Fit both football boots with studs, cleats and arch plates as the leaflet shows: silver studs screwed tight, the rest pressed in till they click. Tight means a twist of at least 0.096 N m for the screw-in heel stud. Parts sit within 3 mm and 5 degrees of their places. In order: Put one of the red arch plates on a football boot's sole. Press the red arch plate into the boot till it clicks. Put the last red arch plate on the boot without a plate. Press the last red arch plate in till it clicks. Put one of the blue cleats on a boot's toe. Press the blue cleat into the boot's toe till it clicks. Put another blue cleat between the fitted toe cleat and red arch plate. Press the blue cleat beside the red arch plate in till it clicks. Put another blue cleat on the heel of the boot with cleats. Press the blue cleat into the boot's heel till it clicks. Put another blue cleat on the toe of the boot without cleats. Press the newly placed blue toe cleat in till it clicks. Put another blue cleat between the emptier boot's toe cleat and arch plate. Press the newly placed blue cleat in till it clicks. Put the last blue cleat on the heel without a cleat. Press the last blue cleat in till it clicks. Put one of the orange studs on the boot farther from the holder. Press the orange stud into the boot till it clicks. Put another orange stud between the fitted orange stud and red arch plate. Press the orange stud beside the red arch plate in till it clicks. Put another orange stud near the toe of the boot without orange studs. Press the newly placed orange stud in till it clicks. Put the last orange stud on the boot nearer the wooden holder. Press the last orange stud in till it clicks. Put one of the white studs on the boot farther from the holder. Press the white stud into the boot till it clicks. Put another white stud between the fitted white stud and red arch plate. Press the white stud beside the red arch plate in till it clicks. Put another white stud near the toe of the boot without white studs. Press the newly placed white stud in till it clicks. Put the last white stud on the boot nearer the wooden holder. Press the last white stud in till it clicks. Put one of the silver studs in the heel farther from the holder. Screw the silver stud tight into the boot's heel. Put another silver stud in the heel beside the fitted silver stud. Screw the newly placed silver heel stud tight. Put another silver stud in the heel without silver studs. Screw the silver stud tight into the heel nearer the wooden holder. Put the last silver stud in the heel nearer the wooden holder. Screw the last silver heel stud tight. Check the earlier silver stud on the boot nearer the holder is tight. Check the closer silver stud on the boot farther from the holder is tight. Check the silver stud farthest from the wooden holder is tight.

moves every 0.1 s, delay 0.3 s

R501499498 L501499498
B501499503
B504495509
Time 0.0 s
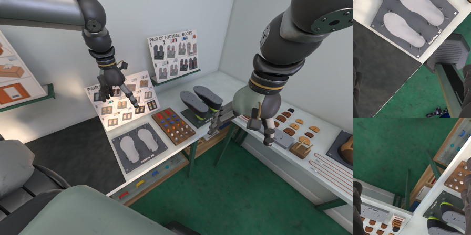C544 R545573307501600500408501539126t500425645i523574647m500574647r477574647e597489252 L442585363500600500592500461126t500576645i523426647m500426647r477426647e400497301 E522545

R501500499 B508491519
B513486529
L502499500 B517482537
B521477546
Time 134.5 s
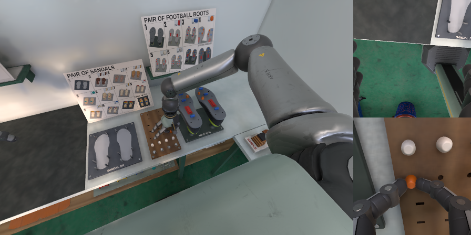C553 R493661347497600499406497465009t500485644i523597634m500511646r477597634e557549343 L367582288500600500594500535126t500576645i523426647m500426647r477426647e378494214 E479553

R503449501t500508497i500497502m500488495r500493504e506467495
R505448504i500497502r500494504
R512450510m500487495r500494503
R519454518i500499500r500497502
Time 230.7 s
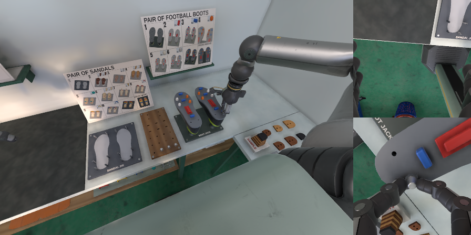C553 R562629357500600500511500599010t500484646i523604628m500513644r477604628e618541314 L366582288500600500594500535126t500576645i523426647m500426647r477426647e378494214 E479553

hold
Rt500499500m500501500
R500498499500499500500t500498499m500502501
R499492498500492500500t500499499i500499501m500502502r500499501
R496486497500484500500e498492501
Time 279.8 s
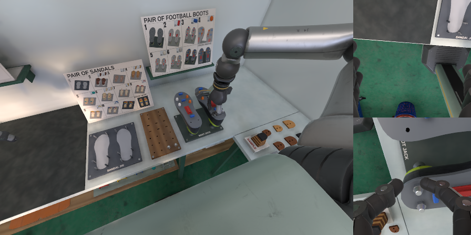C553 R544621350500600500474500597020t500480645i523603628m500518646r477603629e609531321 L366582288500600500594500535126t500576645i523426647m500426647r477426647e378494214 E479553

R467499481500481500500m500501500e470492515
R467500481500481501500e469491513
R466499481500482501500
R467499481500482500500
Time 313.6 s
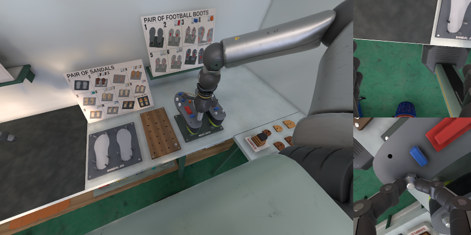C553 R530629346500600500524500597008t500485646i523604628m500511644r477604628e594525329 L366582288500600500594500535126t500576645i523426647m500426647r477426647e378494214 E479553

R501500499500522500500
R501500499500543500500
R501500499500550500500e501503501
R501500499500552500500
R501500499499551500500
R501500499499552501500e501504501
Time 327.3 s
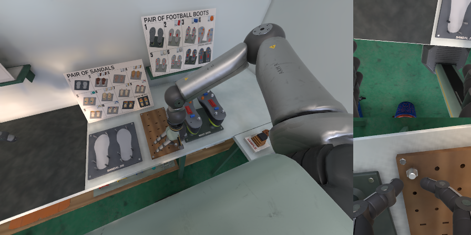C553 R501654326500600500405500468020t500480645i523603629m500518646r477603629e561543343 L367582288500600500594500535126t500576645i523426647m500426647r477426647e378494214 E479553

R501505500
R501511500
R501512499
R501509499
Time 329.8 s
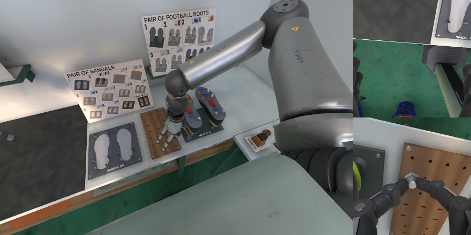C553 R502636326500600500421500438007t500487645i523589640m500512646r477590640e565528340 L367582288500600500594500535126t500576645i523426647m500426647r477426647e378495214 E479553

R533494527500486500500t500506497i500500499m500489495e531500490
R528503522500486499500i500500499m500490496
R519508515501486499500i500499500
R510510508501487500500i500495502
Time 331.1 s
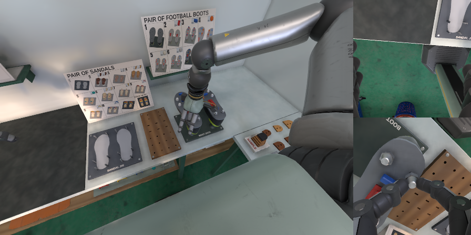C553 R520625342500600500457499410007t500487645i523578645m500512646r477587641e587523332 L366582288500600500594500535126t500576645i523426647m500426647r477426647e378495214 E479553

R501505500
R500504499
R500503499501500500500t500506498m500490497
Rt500505498i500504498m500493498r500502498
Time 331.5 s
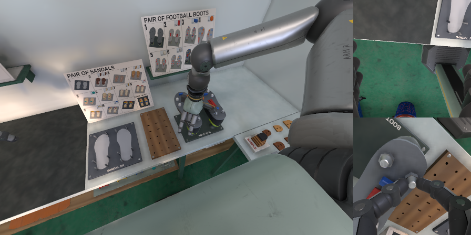C553 R520628342500600499456499410007t500487645i523578645m500512646r477587641e586524333 L366582288500600500594500535126t500576645i523426647m500426647r477426647e378495214 E479553

R501502499i500508496r500504497
Ri500509495
Rt500499500i500506497m500489496r500506495
Rt500498501i500514491m500486494r500511491
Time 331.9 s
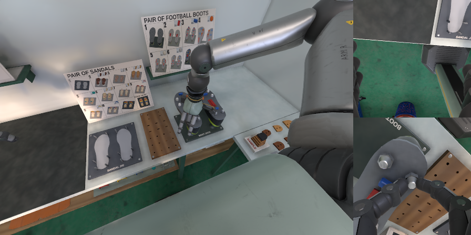C553 R520628342500600500456500410008t500487645i523578645m500512646r477587641e586525333 L366582288500600500594500535126t500576645i523426647m500426647r477426647e378495214 E479553

Rt500497501i500514490r500512490
Ri500514490
Rt500501500i500509492m500487494r500505496
Rt500503499
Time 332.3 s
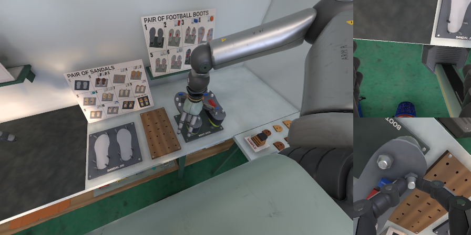C553 R520628342500600500457500410008t500485645i523589640m500511645r477594636e586525333 L366582288500600500594500535126t500576645i523426647m500426647r477426647e378495214 E479553

Rt500505498m500487494
Rt500508498
hold
hold
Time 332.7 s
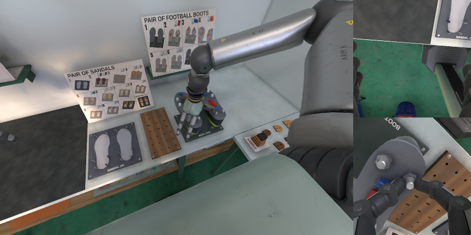C553 R520628342500600500457500410009t500483646i523602629m500509645r477603628e586525333 L366582288500600500594500535126t500576645i523426647m500426647r477426647e378495214 E479553

R502502501500522500500e499501501
R502502501500544500500
R502502501499553500500
R502502500499553500500e501507502
R503502500500553500500t500502499
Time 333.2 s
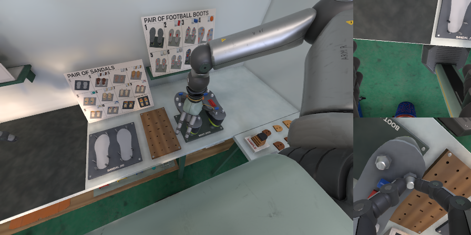C553 R520628342500600500446500416007t500484646i523603628m500509644r477603628e586525333 L366582288500600500594500535126t500576645i523426647m500426647r477426647e378495214 E479553

R503501499500554500500t500504498e501505501
R503501499499554500500t500505497
R503501498499553500500t500507496
R503501498500553500500t500509496e501505501
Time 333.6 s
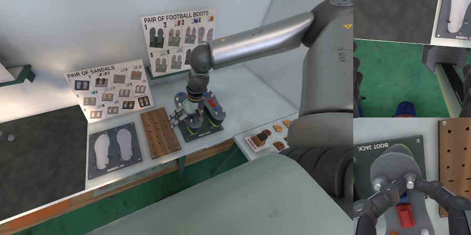C553 R520628342500600500402500480007t500484646i523603628m500509644r477603628e587527334 L366582288500600500594500535126t500576645i523426647m500426647r477426647e378495214 E479553

R503501497500554500500t500510496
R502501497499553500500e501504501
R502500497499549501500
R501500497499530500500
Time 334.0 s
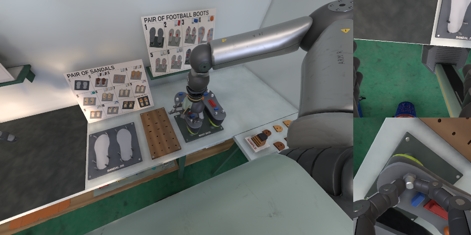C553 R520628342500600500418500557007t500484645i523603628m500509644r477603628e587529334 L367582288500600500594500535126t500576645i523426647m500426647r477426647e378495214 E479553

R501501497500511500500
hold
hold
R501501498499500500500t500500501m500490496
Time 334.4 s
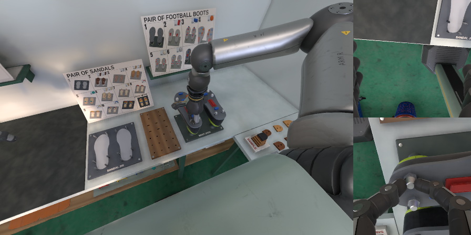C553 R520628342500600500467500595007t500485644i523603628m500509644r477603628e588531334 L366582288500600500594500535126t500576645i523426647m500426647r477426647e378494214 E479553

Rt500500501m500496499
Rt500500499m500501500
R501501497t500500499
Rm500501500
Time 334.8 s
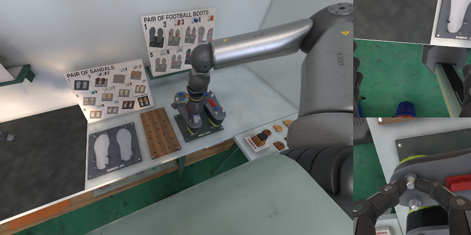C553 R520628342500600501472499596007t500485644i523603628m500509644r477603628e588531334 L366582288500600500594500535126t500576645i523426647m500426647r477426647e378494214 E479553

Rt500499500
Rt500497500m500502500
Rt500496500m500504500
hold
Rm500503500
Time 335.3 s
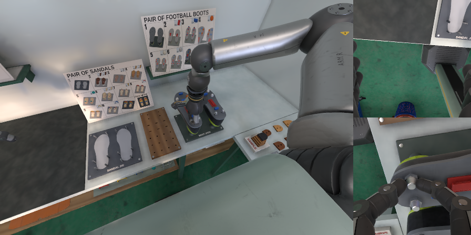C553 R520628342500600500472500596011t500483644i523603628m500512645r477603628e588531334 L366582288500600500594500535126t500576645i523426647m500426647r477426647e378494214 E479553

hold
R501497499t500499500i500500501m500502501
R501495499500496500500t500499500m500503501r500499501
R501495499500477500500i500499501
R500498499501457500500t500499500m500502501e497494500
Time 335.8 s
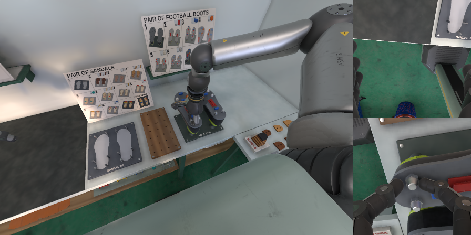C553 R520628342500600500472500596019t500480645i523603628m500516645r477603628e588531334 L366582288500600500594500535126t500576645i523426647m500426647r477426647e378494214 E479553

R500499500501449500500
R501499500501447500500m500501501
R501500499500446500500e497494499
R501500499500446500500
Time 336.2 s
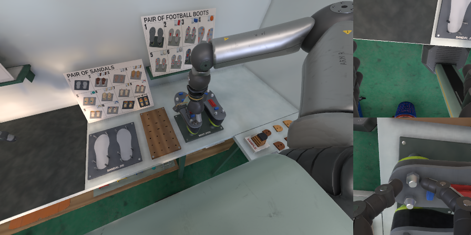C553 R520627342500600500449500586022t500479645i523603629m500519646r477603629e588529333 L366582288500600500594500535126t500576645i523426647m500426647r477426647e378494214 E479553

R501499499501446500500
R501499499501446500500e497495500
R501499500501447500500
R500499500501447500500
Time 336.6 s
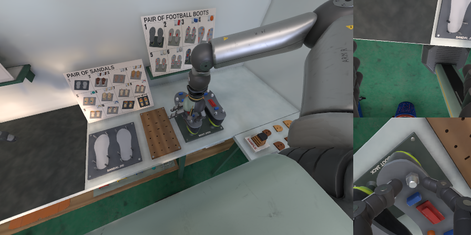C553 R520627342500600500401500513024t500479645i523603629m500520647r477603629e588527333 L366582288500600500594500535126t500576645i523426647m500426647r477426647e378494214 E479553

R501500499500446500500e495493499
R501500499500446500500
R501499499501447500500
R500499499501446500500
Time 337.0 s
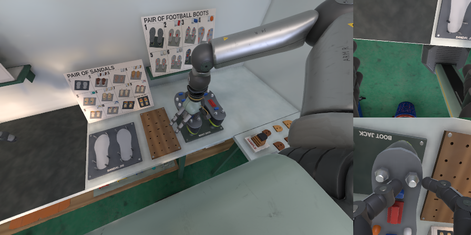C553 R520627342500600500423500436024t500479645i523603629m500520647r477603629e587526333 L366582288500600500594500535126t500576645i523426647m500426647r477426647e378495214 E479553

R500499499501447500500e495494500
R501500499501447500500e497498500
R501500499501446500500e500504501
R501499499500446500500
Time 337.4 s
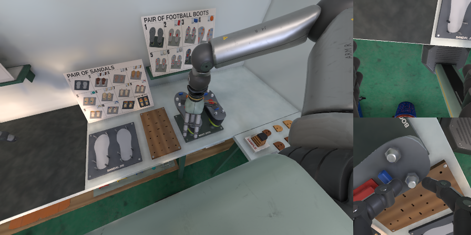C553 R520627342500600500494500400023t500479644i523603629m500520647r477603629e586523332 L366582288500600500594500535126t500576645i523426647m500426647r477426647e378494214 E479553

R501499500500446500500
R501500499501447500500
R501499499501447500500
R501499499501447500500e500505502
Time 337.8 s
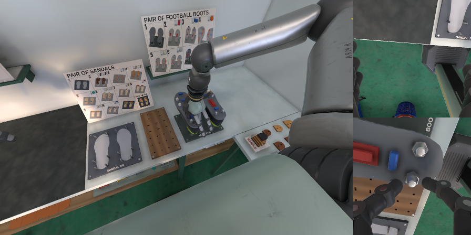C553 R520627342500600500561500421023t500479644i523603629m500520647r477603629e586523332 L366582288500600500594500535126t500576645i523426647m500426647r477426647e378494214 E479553

R500499499501446500500
R501500499501446500500
R501500499500447500500e496494499
R501499499500447500500e498499500
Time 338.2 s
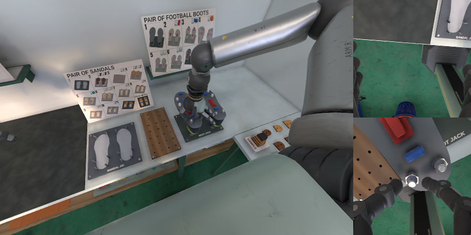C553 R520627342500600500600500500023t500479644i523603629m500520647r477603629e586523332 L366582288500600500594500535126t500576645i523426647m500426647r477426647e378494214 E479553

R501499499501447500500e501505501
R501500499501448500500
R501502499500461500500
R501503500500476500500
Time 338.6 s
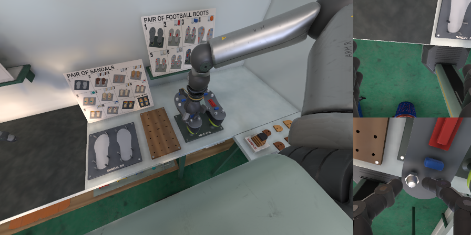C553 R520627342500600500575500566023t500479644i523603629m500520647r477603629e585522332 L366582288500600500594500535126t500576645i523426647m500426647r477426647e378494214 E479553

R501503500500488500500
Rm500501500
R500500499
Rm500503500
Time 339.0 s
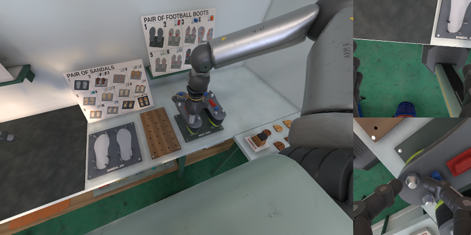C553 R520628342500600500518500598023t500479644i523603629m500520647r477603629e585523332 L366582288500600500594500535126t500576645i523426647m500426647r477426647e378494214 E479553

Rt500507500i500501499m500501500r500501499
Rm500487496
Rm500486495
hold
Rt500503500
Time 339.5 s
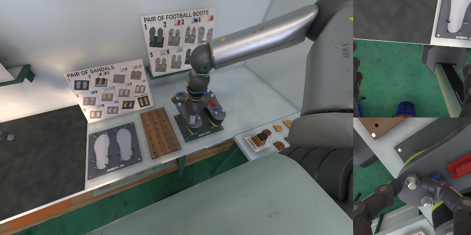C553 R520628342500600500512500599021t500480645i523603629m500518646r477603629e585523333 L366582288500600500594500535126t500576645i523426647m500426647r477426647e378494214 E479553

Rt500504500
Rt500506500
Rt500507500
Rt500507499
Rt500507498
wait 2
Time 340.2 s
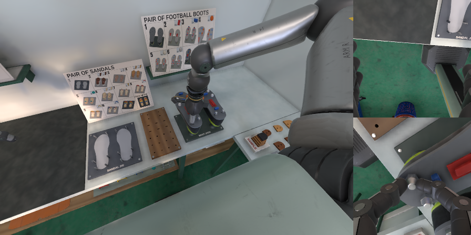C553 R520628342500600500512500599009t500486646i523604628m500512644r477603628e585523332 L366582288500600500594500535126t500576645i523426647m500426647r477426647e378494214 E479553

R501501500500522500500
R501501500500544500500
R502501500500550500500e500505502
R502501500500552500500
R502501499500553500500
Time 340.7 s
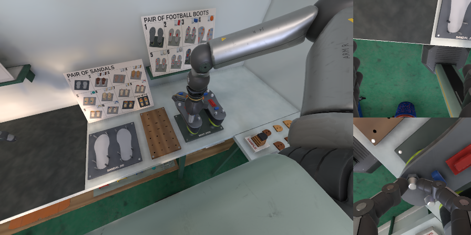C553 R520628342500600500533500594009t500486646i523604628m500513644r477603628e586523333 L366582288500600500594500535126t500576645i523426647m500426647r477426647e378494214 E479553

R502501499500552500500e500505501
R502501499500553500500
R502501499499552500500
R502501499499552500500
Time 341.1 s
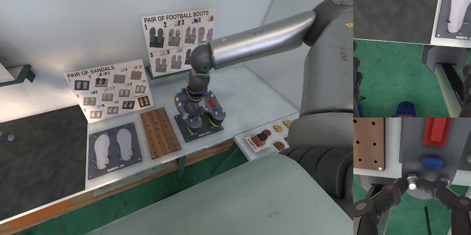C553 R520628342500600500590500543009t500486646i523604628m500513644r477603628e587526333 L367582288500600500594500535126t500576645i523426647m500426647r477426647e378494214 E479553

R501501499499552500500e499504502
R501501499500551500500
R501501498500552500500
R501501498499552500500
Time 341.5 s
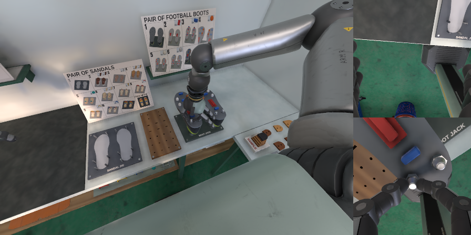C553 R520628342500600500594500467009t500486646i523604628m500513644r477603628e588528333 L366582288500600500594500535126t500576645i523426647m500426647r477426647e378494214 E479553

R501501499499552500500e500503501
R501501499499551500500
R501501498499552500500
R501501499499552500500e496495500
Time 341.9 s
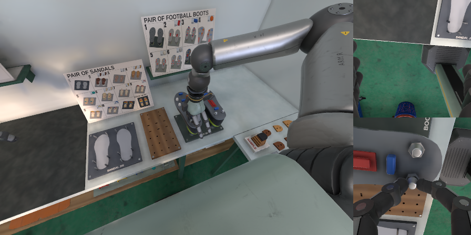C553 R520628342500600500544500410009t500486646i523604628m500512644r477603628e588531334 L366582288500600500594500535126t500576645i523426647m500426647r477426647e378494214 E479553

R501501499499552500500
R500501499500551500500e497499501
R500501499500552500500
R500501499499553500500
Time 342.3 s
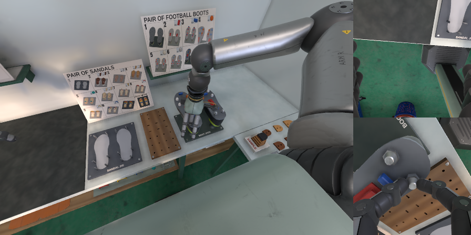C553 R520628342500600500468500405009t500486646i523604628m500513644r477603628e588530334 L366582288500600500594500535126t500576645i523426647m500426647r477426647e378494214 E479553

R500501499499551501500
R500501499500552501500e498498500
R500501499500552500500e496491500
R500501499499552500500
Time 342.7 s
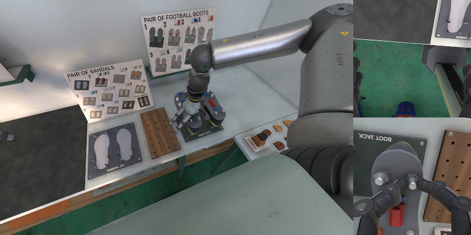C553 R520628342500600500410500456009t500486646i523604628m500513644r477603628e588531334 L366582288500600500594500535126t500576645i523426647m500426647r477426647e378494214 E479553

R500501500499553501500e499504501
R501501500500551501500
R501501500500551500500
R501501500500552500500e500504501
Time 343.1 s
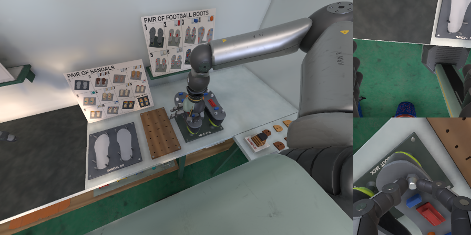C553 R520628342500600500406500533008t500486646i523604628m500512644r477603628e588530334 L366582288500600500594500535126t500576645i523426647m500426647r477426647e378494214 E479553

R501501500500548500500
R501501500500531501500
hold
hold
